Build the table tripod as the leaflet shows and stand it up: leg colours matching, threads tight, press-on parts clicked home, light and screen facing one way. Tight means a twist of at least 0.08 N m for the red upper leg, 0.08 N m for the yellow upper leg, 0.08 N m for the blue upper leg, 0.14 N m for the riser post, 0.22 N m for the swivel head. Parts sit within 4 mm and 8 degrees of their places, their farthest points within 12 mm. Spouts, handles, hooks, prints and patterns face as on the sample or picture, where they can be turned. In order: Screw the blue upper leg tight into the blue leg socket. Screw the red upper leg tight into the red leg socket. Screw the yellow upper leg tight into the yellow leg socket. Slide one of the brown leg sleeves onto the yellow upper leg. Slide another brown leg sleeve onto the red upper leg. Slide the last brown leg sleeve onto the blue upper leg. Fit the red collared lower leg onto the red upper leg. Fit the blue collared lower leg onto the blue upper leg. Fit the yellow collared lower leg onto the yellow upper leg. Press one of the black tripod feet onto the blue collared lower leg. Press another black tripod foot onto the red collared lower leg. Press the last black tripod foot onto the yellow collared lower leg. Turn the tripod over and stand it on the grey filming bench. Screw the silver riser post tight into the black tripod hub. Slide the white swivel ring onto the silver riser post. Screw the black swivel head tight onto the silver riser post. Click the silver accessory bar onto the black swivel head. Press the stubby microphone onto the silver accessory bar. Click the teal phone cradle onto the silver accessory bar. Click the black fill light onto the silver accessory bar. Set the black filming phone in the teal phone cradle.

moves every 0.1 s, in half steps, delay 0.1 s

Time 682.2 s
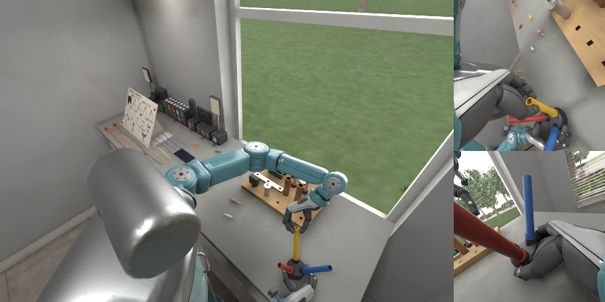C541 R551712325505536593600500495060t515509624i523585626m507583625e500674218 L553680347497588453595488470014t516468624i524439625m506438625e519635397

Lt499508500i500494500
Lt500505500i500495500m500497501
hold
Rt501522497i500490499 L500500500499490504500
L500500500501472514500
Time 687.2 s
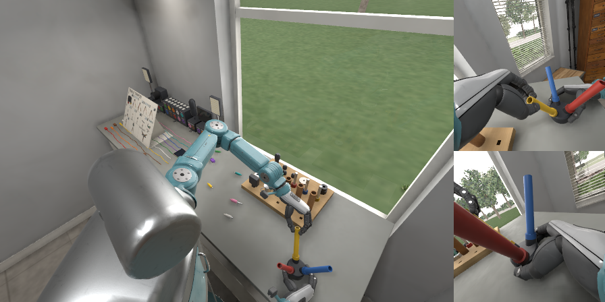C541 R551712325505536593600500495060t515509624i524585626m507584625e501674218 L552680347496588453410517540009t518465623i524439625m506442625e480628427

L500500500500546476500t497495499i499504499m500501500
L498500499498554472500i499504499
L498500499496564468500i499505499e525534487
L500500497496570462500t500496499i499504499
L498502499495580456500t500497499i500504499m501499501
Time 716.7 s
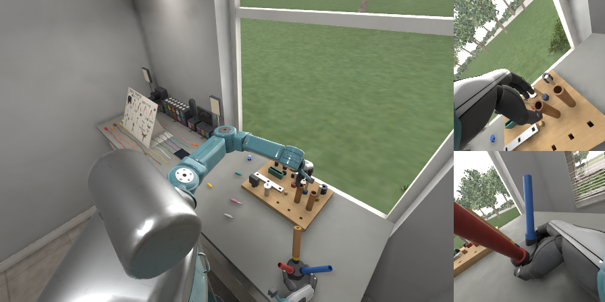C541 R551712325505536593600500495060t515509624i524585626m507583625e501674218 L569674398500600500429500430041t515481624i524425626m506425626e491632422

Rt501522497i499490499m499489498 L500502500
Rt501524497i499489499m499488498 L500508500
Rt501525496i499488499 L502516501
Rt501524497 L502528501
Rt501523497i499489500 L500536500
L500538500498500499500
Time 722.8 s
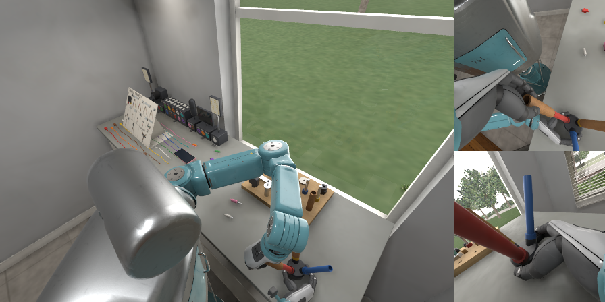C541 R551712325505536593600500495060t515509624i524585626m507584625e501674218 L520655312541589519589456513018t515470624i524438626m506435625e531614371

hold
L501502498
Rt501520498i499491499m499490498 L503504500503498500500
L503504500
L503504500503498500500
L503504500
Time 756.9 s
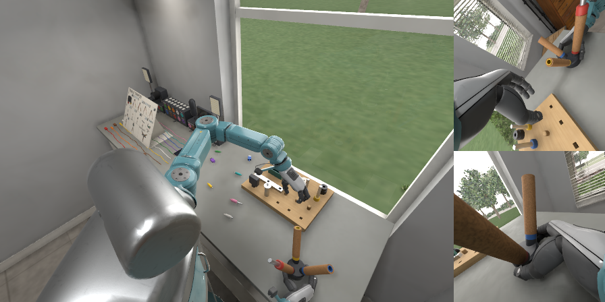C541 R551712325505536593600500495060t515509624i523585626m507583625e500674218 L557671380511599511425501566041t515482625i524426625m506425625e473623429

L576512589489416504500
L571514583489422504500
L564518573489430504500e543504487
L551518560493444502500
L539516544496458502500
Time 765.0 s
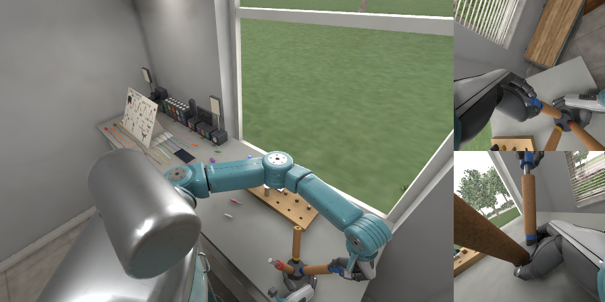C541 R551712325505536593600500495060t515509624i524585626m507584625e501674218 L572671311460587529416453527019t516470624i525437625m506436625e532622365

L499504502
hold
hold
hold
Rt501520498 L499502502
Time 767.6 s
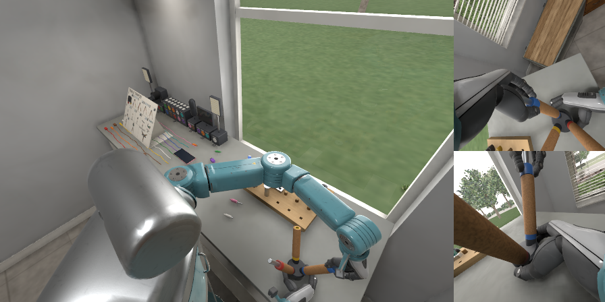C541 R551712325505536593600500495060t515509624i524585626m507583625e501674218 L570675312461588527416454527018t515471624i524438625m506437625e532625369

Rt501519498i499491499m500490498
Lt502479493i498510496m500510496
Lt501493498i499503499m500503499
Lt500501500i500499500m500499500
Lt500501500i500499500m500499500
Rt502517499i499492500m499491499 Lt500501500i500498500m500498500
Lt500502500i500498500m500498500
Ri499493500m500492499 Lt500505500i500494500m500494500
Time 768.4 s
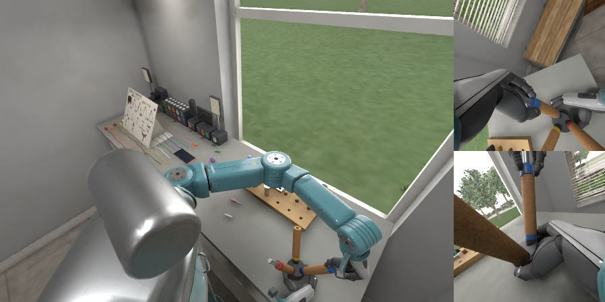C541 R551712325505536593600500495060t515509624i524585625m507583625e501674218 L571675312461588527415454527023t515473624i524436625m505434625e532625368

Rt501519499i499492500m500491499 Lt500508500i500489500m500491500
Rt501520498i499491500m500490499 Li500491500m501493500
Rt501521498 Li500495500
Rt501522497i499490499m500489498
Rt501523497
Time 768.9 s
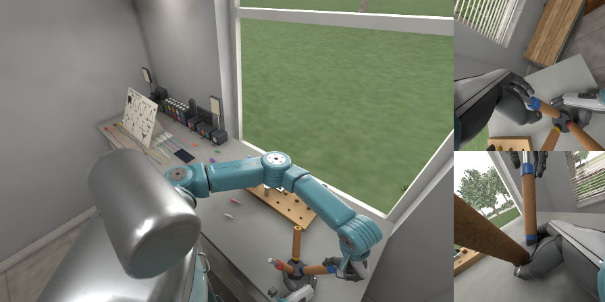C541 R551712325505536593600500495060t515509624i524585626m507584625e501674218 L571675312461588527415454527040t515481624i524425626m506426625e532625368

hold
Rt501522497 L501498498
Rt501521498 L504496498
L507486495
Rt501519498i499491500m499490499 L509476492
Rm499491499 L515462489
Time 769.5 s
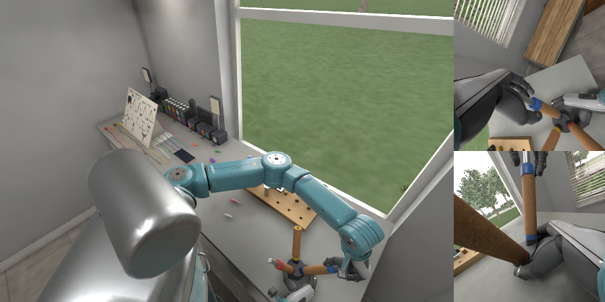C541 R551712325505536593600500495060t515509624i524585625m507583625e501674218 L571673311461588527416454527041t515481624i524425626m506425625e532624367

Ri499492500 L522450487
L526442485
Rt501520498i500491500m500490499 L527440487500502500500
L527448502498504496500e498466487
L524460524497504495500
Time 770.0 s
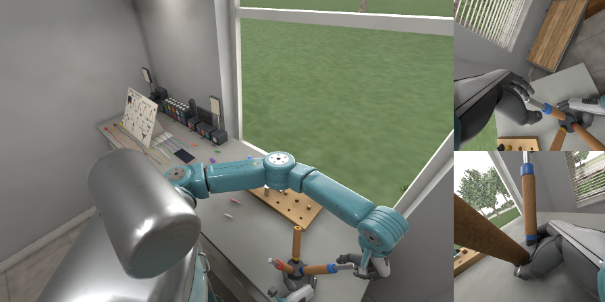C541 R551712325505536593600500495060t515509624i523585626m506584625e501674218 L577660308461588527416454528041t515481624i524425626m506425625e533617360

Rt501521497i499490499m500489498 L522478551492506493500
L518496571491510492500
L514512594489514491500
Ri499491500 L514522610488514490500
Rt501519498i499492500m500491498 L513528617486514488500e460526611
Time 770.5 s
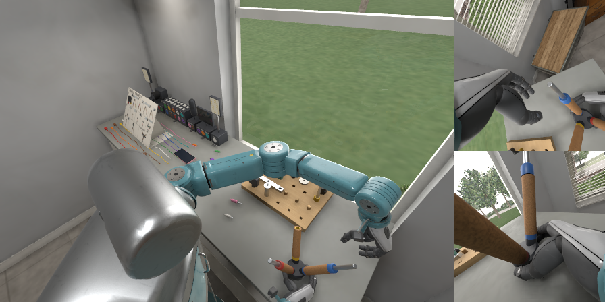C541 R551712325505536593600500495060t515509624i524585625m507583625e501674218 L583656323469592524415462537041t515481624i524425626m506425625e530616374

Rt501518499 L512530618486516488500
Rt501517499i499493500m500492499 L510530617486516488500
L512530618488516490500
Rt501520498i499491500m499490499 L512530618488514490500
Rt501522497i499490499m499489498 L512530618486514488500
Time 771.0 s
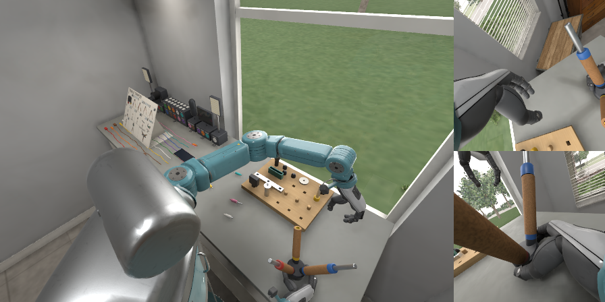C541 R551712325505536593600500495060t515509624i524585626m507584625e500674218 L587664354482597516419477554041t515481624i524425626m506425625e518624400

Rt501523497i499489499m500488498 L512530618486516488500
Rm500488498 L513530617488516487500e464512535
Rt501522497m500489498 L512532608489514488500
Rt501521498i499491500 L510534599491512489500
Rt501520498m500490499 L509532579491510492500
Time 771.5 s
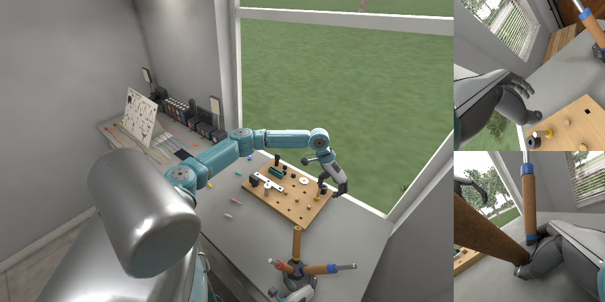C541 R551712325505536593600500495060t515509624i523585625m507583625e500674218 L590672385495600505425493566041t515481624i524425626m506425625e507629411

Rt501519498 L507526559494508495500
L504522535498506496500
L501516520
L501508508
Rt501521498 L502502501500500500500
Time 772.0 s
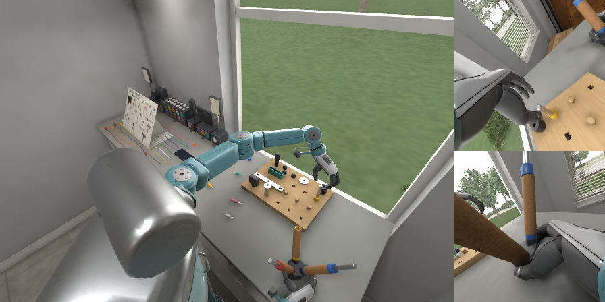C541 R551712325505536593600500495060t515509624i523585626m507584625e500674218 L592679399500600500429500571041t515481624i524425626m506425625e507633411

hold
L498500499
hold
hold
Ri500490499m499489498 L500506500
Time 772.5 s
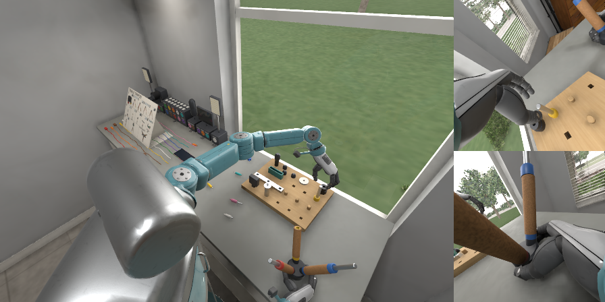C541 R551712325505536593600500495060t515509624i523585626m507584625e500674218 L592679399500600500430500571041t515481624i524425626m506425625e507633411

L502514501
L502528501
L500542500
Rt501520498i499491500m500490498 L500558500
L500568500
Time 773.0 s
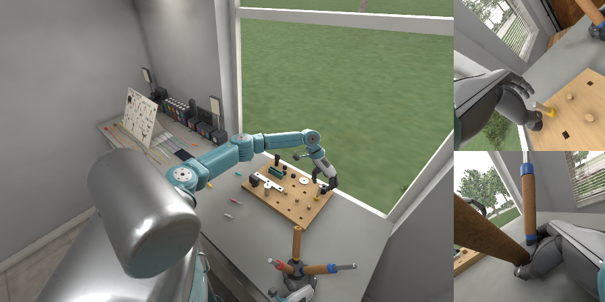C541 R551712325505536593600500495060t515509624i524585625m506583625e500674218 L592685400500600500430500571041t515481624i524425626m506425625e507635410

Rt501519498i499492500 L500570500
L500566500
Rt501520498i499491500 L500554500
L500540500t500496500i500503500m500502500
L500526500t500494500i500505500m500505500
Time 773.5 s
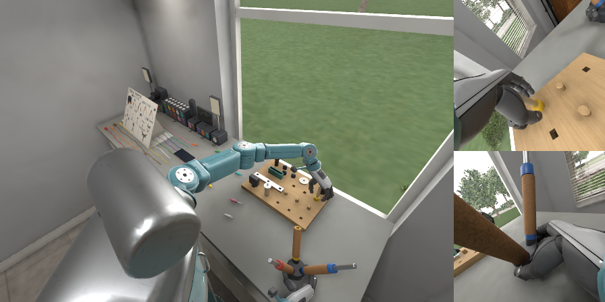C541 R551712325505536593600500495060t515509624i524585626m507583625e500674218 L592702400500600500430500571041t515481624i524425626m506425625e509643407

Rt501521497i499490499 L500512500i500506500
Rt501523497m500489498 L500504500t500496500i500506500m500505500
Ri499489499 Lt500496500i500506500m500505500
Rt501522497i499490499 Li500506500m500505500
Rt501520498i499491500 Lt500496500i500506500m500505500
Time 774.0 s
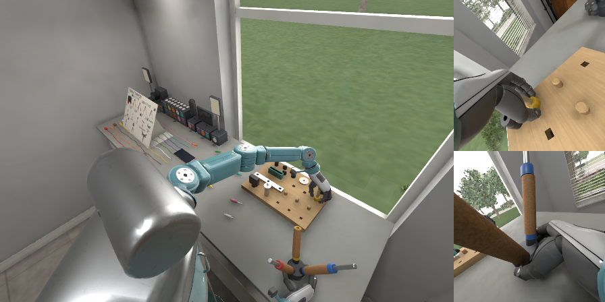C541 R551712325505536593600500495060t515509624i524585626m507583625e500674218 L592706400500600500430500571028t515475624i524432626m506431625e509644405

Rt501519498m499490499 Lt500496500i500506500m500505500
Ri499492500m499491499 Lt501496499i499503499m500502499
Lt502485495i499507497m500506497
L499496502t503475491i498512495m499510495
Rt501520498i500491499m500490498 L500484500t503472490i498513495m499512495e497486510
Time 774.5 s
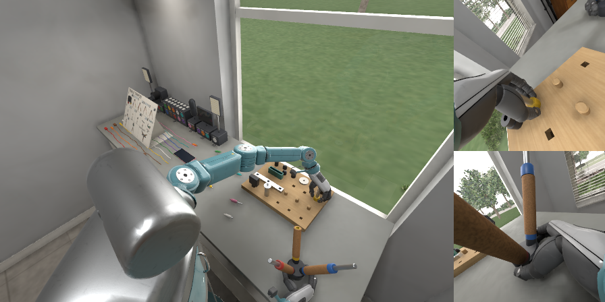C541 R551712325505536593600500495060t515509624i523585626m506584625e500674218 L592706400500600500430500571020t515472624i524437625m507436625e509644405

L500472500i497514495m499513495
L500464500
L500462500
Rt501518498i499492500m500491499 L501470498
L500480500
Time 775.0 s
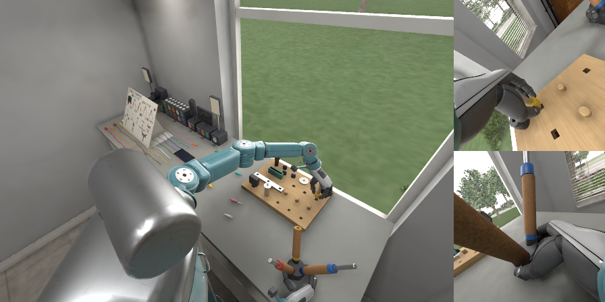C541 R551712325505536593600500495060t515509624i524585625m507583625e501674218 L592698400500600500430500571018t515470624i524438625m506436625e508640408

L500488500
hold
hold
hold
L495496493499496502500
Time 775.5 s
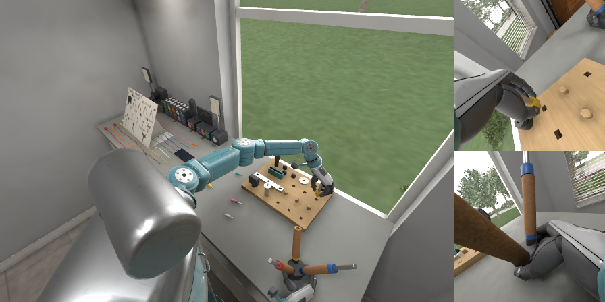C541 R551712325505536593600500495060t515509624i524585626m507584625e501674218 L592696400500600500430500571018t515470624i524438625m506436625e508639409

L485488484496492502500
L474478472492488503500
L463468460488482505500
L451458447482474508500
L440452435478468510500
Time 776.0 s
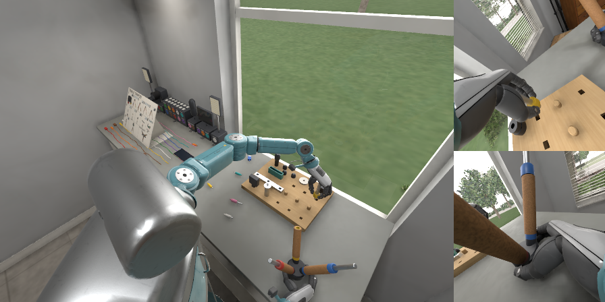C541 R551712325505536593600500495060t515509624i524585626m507584625e501674218 L585690392497600493422502562018t515470624i524438625m506436625e501637415

L434446427477466509500
L431444424475466510500
L429442423474464512500t502474490
L431444424474464512500
L434450427475466510500
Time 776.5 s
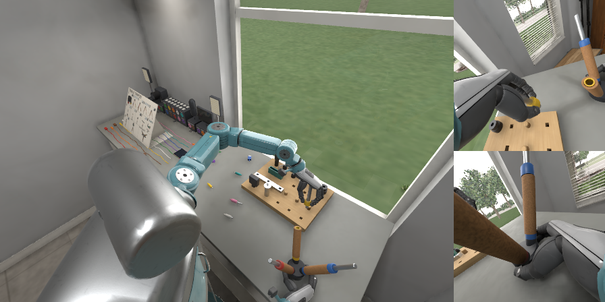C541 R551712325505536593600500495060t515509624i524585626m507584625e501674218 L567675372494595471406505532018t515470624i524438625m506436625e484630425

L439458429478470510500
L450472438482476508500
L462486449486482507500
L476500463490488505500
L485510474493492502500
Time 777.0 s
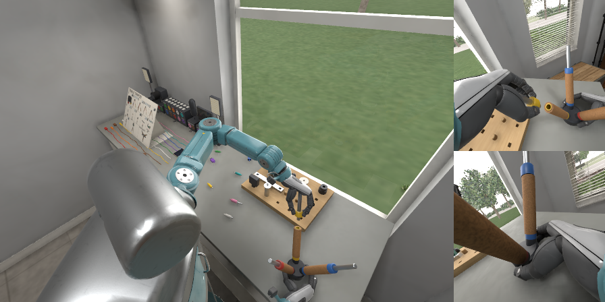C541 R551712325505536593600500495060t515509624i524585626m507584625e501674218 L554667355497589455400502509018t514470624i524438625m506436625e476626428

L493512483496496502500
L498510490
L500506497
hold
hold
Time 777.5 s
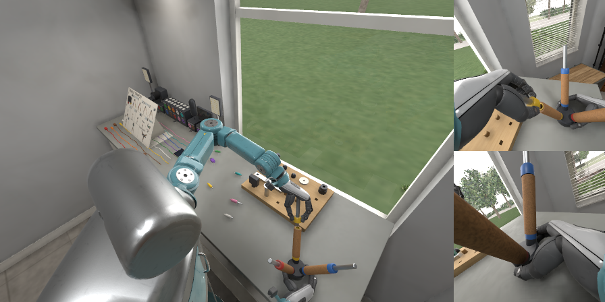C541 R551712325505536593600500495060t515509624i524585626m507584625e501674218 L552669352497588453400501507018t514470624i524438625m506436625e477626428

hold
L503502500
L504504498502502501500
L504506495
L504506495
hold
L500502497
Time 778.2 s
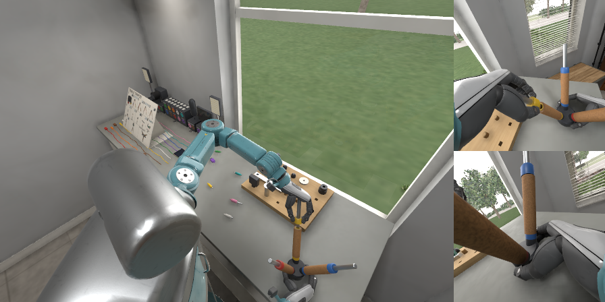C541 R551712325505536593600500495060t515509624i524585626m507584625e501674218 L553671351496588453400500508018t514470624i524438625m506436625e478627427

L500504497502500501500
L500506497
L500506497
hold
L498502499
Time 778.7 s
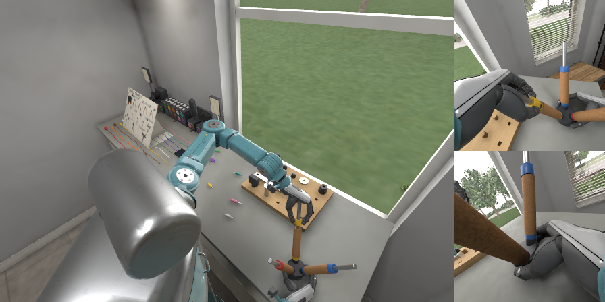C541 R551712325505536593600500495060t515509624i524585626m507584625e501674218 L553672351496589454400499508018t514470624i524438625m506436625e479628427

hold
L500502500
hold
hold
L500502497
L500506494
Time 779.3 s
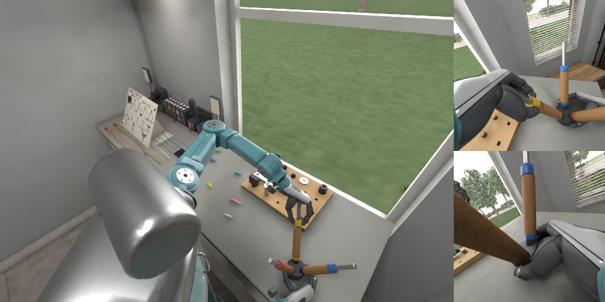C541 R551712325505536593600500495060t515509624i524585626m507584625e501674218 L553672351496589454400499508018t514470624i524438625m506436625e479628427

L498512493498500499500
L499516492
L499518492
L499518489
L498522490
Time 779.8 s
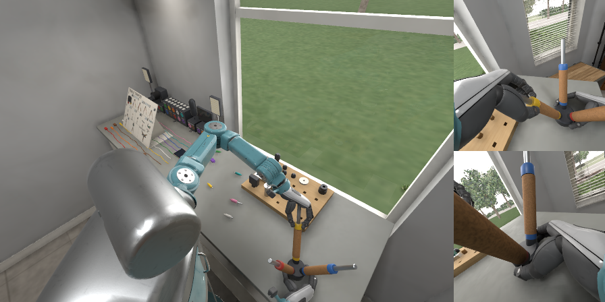C541 R551712325505536593600500494060t515509624i524585626m507584625e501674218 L553675349497588453400501508018t514470624i524438625m506436625e480629427

L496528489
L498528487
L498530487
L496530489
hold
hold
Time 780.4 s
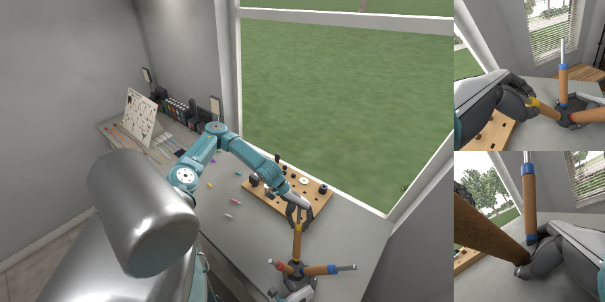C541 R551712325506536593600500494060t515509624i523585626m507584625e500674218 L553676348498588453400502507018t515471624i523439625m506437624e481630426

L497524492
L495520493
L497512497
L496504502
L499500504
L499496504
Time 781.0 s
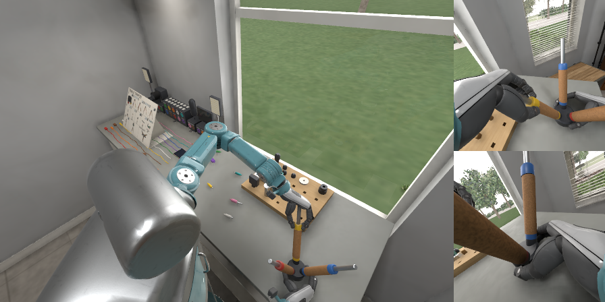C541 R551712325505536593600500494060t515509624i524585626m507584625e501674217 L553676348497588453400500508018t515471624i523438625m505437624e480630426

hold
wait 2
Lt502479493i499510497m500509496
Lt501493498i500503499m500503499
Lt500501500i500499500m500499500
Lt500501500i499499500m500499500
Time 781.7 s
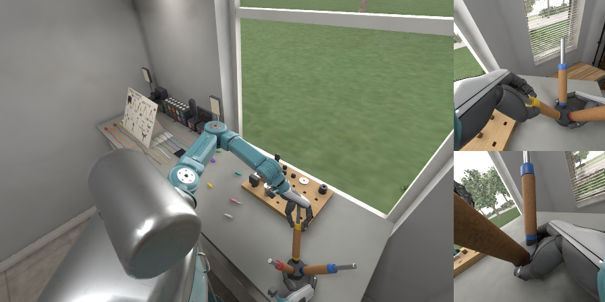C541 R551712325505536593600500495060t515509624i524585626m507584625e501674218 L553675349497588453400500508020t515472624i524438625m505436625e480629427

Lt500501500i499498500m500498500
Lt500502500i500498500m500498500
Lt500505500i500494500m500495500
Lt500508500i500490500m500490500
Lm501493500
